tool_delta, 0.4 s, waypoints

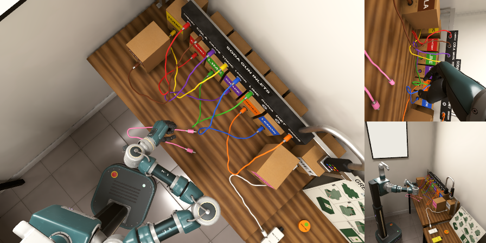R -27 1147 56, 73 69 -4, 9 -3 100, 15, tips 15 26 125, 15 69 125, 6 43 74, -10 41 66, -22 39 59. Base. Camera 1338, 1 100 9, 100 -1 0

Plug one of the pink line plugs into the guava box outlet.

R572512641493495519501t499500500i500500500m500501500r500500499l500500500 B500500500
